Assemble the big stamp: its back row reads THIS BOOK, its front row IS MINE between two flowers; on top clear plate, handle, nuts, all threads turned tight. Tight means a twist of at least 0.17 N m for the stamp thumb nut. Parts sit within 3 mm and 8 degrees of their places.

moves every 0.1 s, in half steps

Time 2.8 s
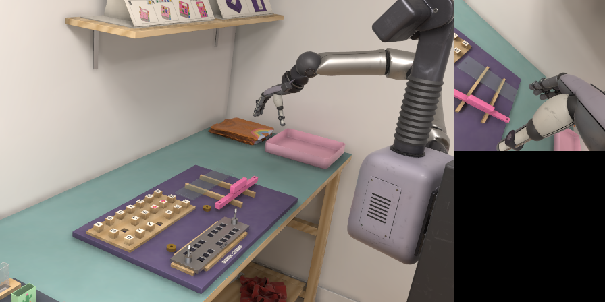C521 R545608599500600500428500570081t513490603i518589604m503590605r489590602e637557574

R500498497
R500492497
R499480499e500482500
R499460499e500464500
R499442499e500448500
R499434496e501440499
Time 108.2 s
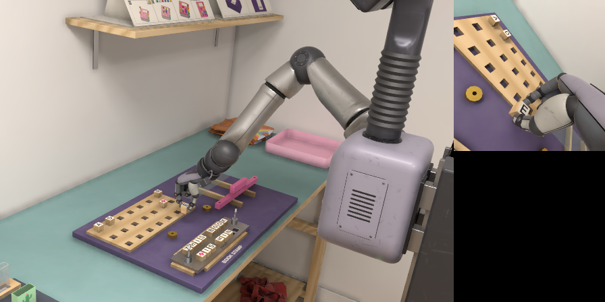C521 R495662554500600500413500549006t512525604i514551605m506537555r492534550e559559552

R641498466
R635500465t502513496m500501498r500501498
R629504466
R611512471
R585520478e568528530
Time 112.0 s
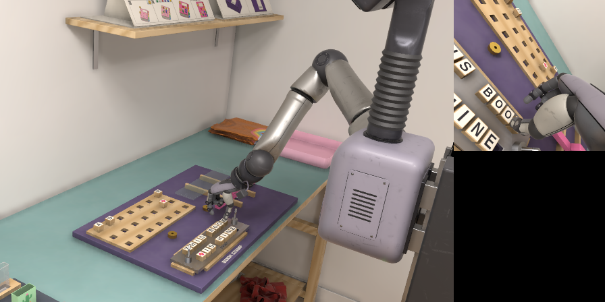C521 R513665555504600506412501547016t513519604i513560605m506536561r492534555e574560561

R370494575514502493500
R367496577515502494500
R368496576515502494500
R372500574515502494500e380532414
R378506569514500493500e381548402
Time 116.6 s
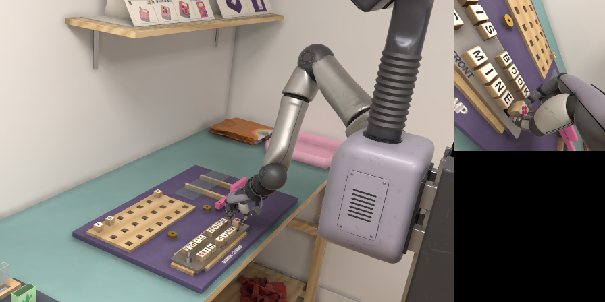C521 R528669552513597522413500550007t513525604i513552605m506538553r492536547e564557554

R499528498t500503499i500497499
R501518497t500499500i500501500
Rt500498500i500502500
R501502497t500497500i500503500
hold
Ri500502500
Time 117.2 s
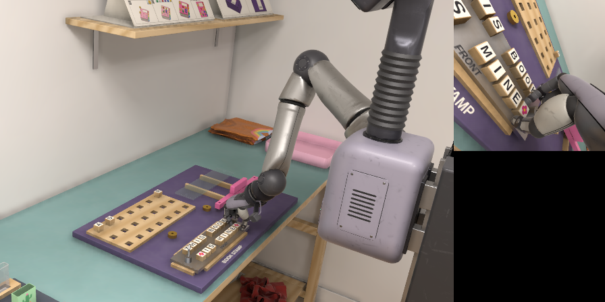C521 R528672552513597522413500550012t512522604i513555605m506538553r492536547e562561555

Ri500502500m500499504r500499504
Rm500499506r500499505
R501496497m499499506r500500506
R501486497m499500505r500499505
R500470500t500496500i500505500m500500502r500499504
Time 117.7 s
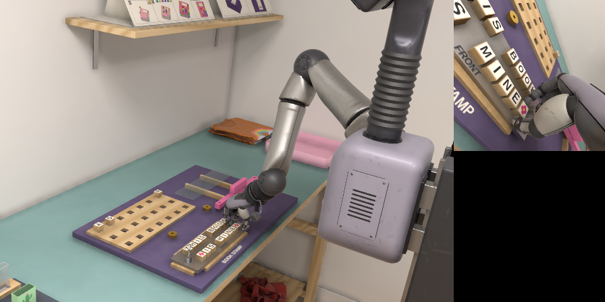C521 R528671552513597522413500550013t512521604i513557605m505536560r492534554e562561555

R496444509t500487500i499513500m500500502
R492424523t500479500i499520500m500500502e542430480
R481426558t500476500i500522500e547432482
R470440593t500482500i500517499e545450487
R459462623496500502500t500488499i500510498e537478501
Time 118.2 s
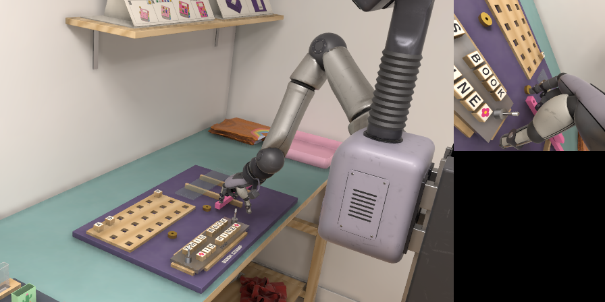C521 R525660562513597522413500550053t512494604i512585605m505536562r492534555e569550552

R454480640493500504500i500504499e530502514
R453490647489498506500
R454496649488498507500
R454496649487498509500
R454496649487498509500
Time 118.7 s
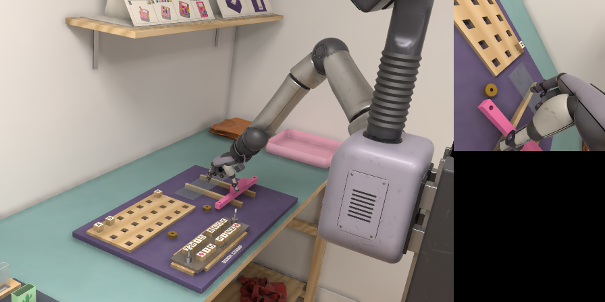C521 R515658590509599514413501549058t512491604i512587604m505536562r492534555e572553555

R454496649487498509500
R454502649487498509500
R456518639487500509500
R460538625487500509500
R472556587489500508500
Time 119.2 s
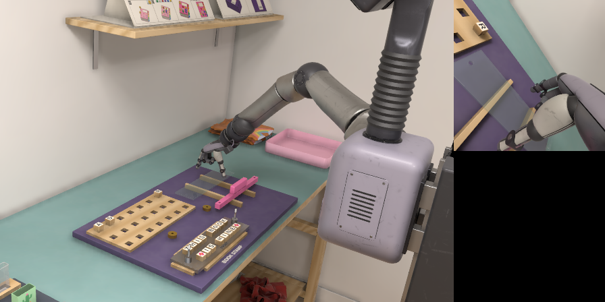C521 R507662617503600504413501549058t512491604i512587604m505536562r492534555e564569560

R484564551489500508500
R496550522492500506500
hold
hold
hold
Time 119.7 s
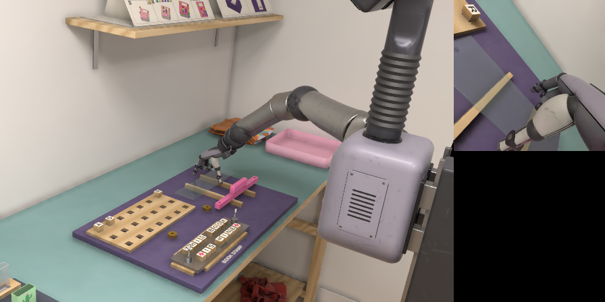C521 R505670622500600500412501548058t512491604i512587604m505536562r492534555e562585562

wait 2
Ri501500500m500500501
Ri502501500m500501510r500499504
Rt500499500i503502500m499510528r499500521
Ri504502500m498535540r498522542
Rt500499500m499546533r497552542
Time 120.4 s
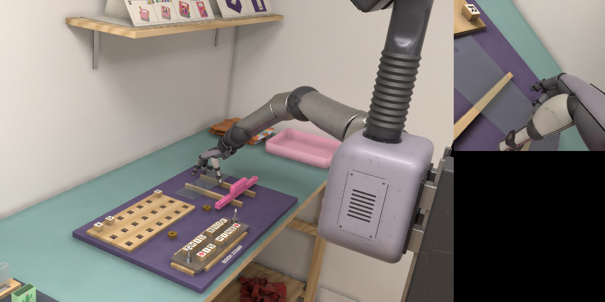C521 R505670622500600500413500548064t512490603i515588604m504545590r491534577e563585562

Ri502501500m499539515r499551526
Rm500522502r500537506
Rm500512499
Rr500507499
R501504497t500503501i500496501m500500499r500500499
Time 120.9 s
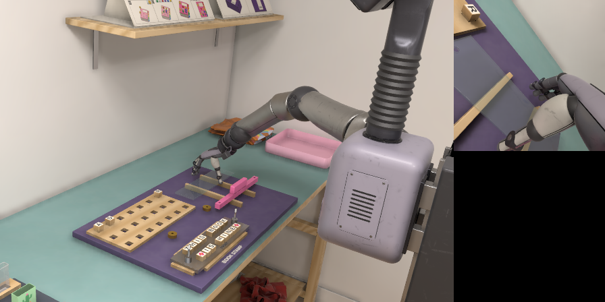C521 R505670622500600500413500548081t512490603i517589604m503588605r490588603e563585562

R500516496m500498500
R500524496t500505501i500495501m500495500r500496500
R499524498t500509502i500496501m500499501r500497500
R499518498t500502500i500498500m500497500
R499510498t500507501i500496501
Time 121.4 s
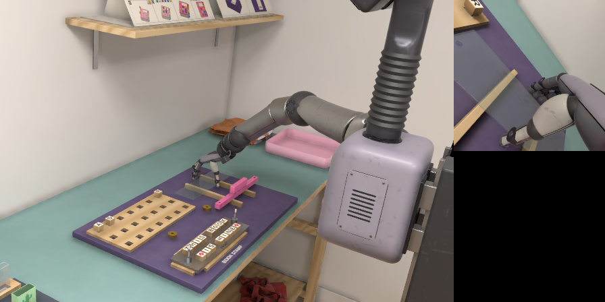C521 R505673622500600500413500548073t512498605i517583606m503585606r490584602e562589562

Rt500498499i500501499
hold
Ri500498499m500495500r500495500
Ri500495500
Ri500494500m500495500
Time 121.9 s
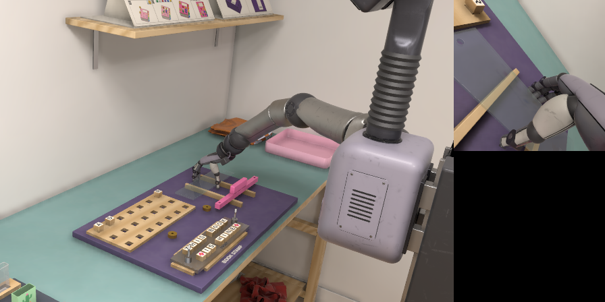C521 R505674622500600500413500548071t512496604i517580605m504579605r490580602e562590562

Ri500494500m500495500r500495500
Ri500498500m500495500
Ri501500500m500495500r499495500
Rm500495500r499495500
Rt500515502i500491501m500497500r500494500
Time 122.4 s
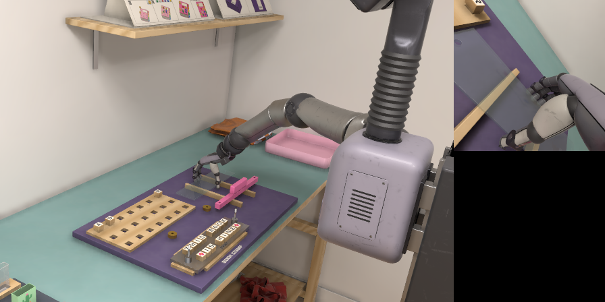C521 R505674622500600500413500548067t513495604i518576605m504574605r490575602e562590562

Rt501531500i499483499m500494499
Rt502543496i499477498m500491499r501495500
Rm500490498
Rt501540495i500479497m500489498r500494500
Rt501539495i500478497
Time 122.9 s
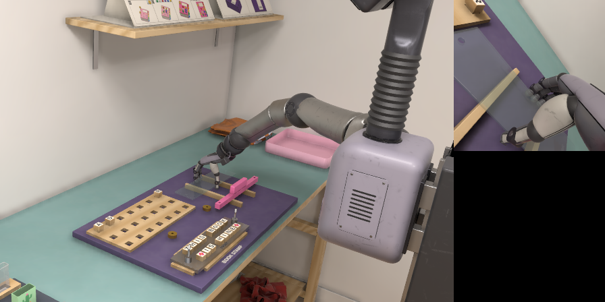C521 R505674622500600500413500548061t513499605i517573605m503572605r490574602e562590562

hold
R501490497t501537494i500477497m500491499r500493499
R501478497t502537493i499477497m500496500r500493499
R501454497
R501426497
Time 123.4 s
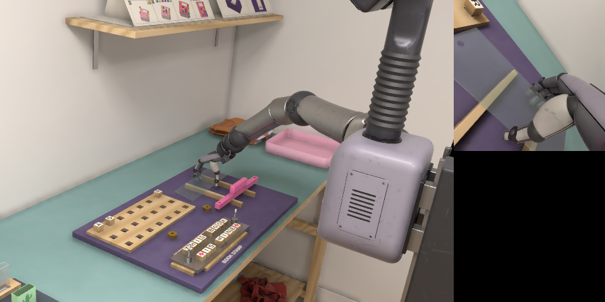C521 R505672622500600500412500548053t512503605i518571605m503566604r489569602e562587562

R502408483r501494500
R505400454
R507414419
R510440386
R513466366
